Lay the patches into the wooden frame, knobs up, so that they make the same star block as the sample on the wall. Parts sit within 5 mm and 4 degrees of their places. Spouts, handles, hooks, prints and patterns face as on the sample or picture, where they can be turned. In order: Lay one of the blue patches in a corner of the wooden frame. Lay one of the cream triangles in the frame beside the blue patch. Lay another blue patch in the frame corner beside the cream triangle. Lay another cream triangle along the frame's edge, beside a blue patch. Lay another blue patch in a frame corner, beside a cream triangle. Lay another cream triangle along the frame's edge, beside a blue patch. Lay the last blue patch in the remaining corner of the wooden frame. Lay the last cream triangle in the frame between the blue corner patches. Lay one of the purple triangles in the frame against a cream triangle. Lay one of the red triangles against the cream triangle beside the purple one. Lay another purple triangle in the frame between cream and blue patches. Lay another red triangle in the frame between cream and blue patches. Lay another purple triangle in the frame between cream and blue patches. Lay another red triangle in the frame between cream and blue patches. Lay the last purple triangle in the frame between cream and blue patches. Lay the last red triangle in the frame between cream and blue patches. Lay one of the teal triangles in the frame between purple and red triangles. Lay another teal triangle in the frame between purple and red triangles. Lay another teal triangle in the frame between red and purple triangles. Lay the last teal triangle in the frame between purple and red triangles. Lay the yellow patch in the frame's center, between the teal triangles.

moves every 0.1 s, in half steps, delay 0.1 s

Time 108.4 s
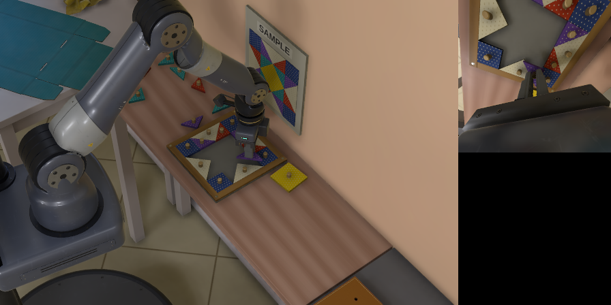C549 R506864566500600500524501597009e463736542

hold
R498510499500502500500
R499520497499502502500
R499520497
R498516499
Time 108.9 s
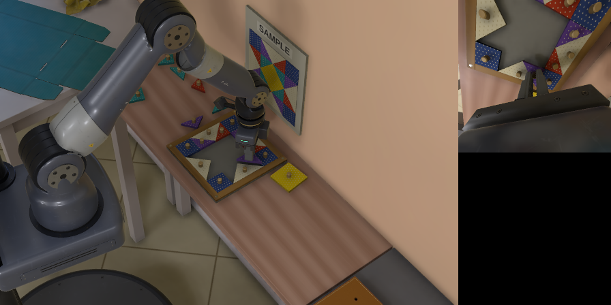C549 R506867566499600499525501597009e465738542

R498512499
R501508498
R503506495
R506504494
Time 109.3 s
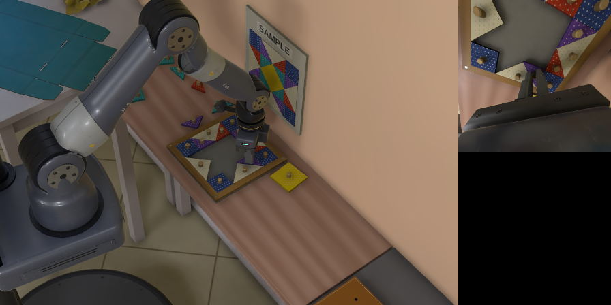C549 R506870566499600499525501597009e466740543

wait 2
R499500497500500500500
hold
R499500497500500500510
hold
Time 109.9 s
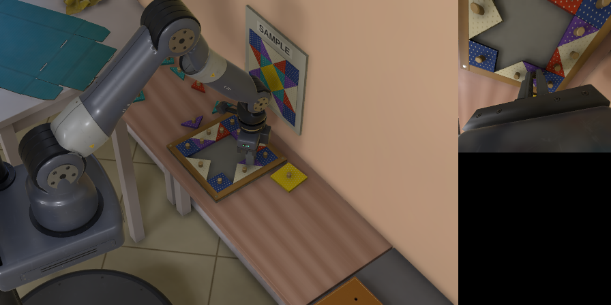C549 R507870566499600499525501597009e467741543

hold
hold
R498496499
R498484499
R497470501
